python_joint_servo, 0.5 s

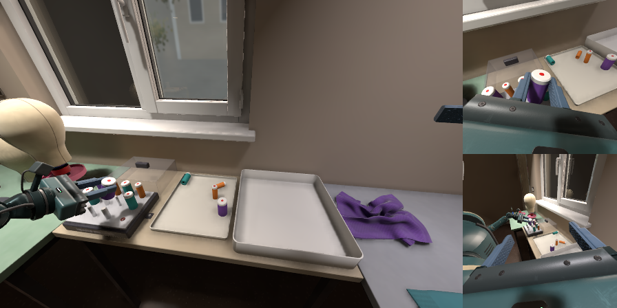R joints 14 52 67 138 -50 84 -4, 235 -274 430, 58 81 -7, 81 -56 17, 110. L joints 4 51 11 113 -101 51 -42, 520 331 176, 80 -48 -35, -59 -74 -32, 35. Torso joints 320. Base. Camera 119 -9 493, 86 -9 -50, -10 -99 0
right.servo_j([0.250, 0.911, 1.163, 2.402, -0.878, 1.458, -0.070])
right.gripper.move(0.110)
left.servo_j([0.068, 0.891, 0.199, 1.974, -1.757, 0.886, -0.729])
left.gripper.move(0.035)
torso.move(0.320)
base.move(0.000, 0.000, 0.000)

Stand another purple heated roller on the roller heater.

left.servo_j([-0.122, 0.735, 0.433, 1.996, -1.781, 0.771, -0.643])
left.gripper.move(0.000)
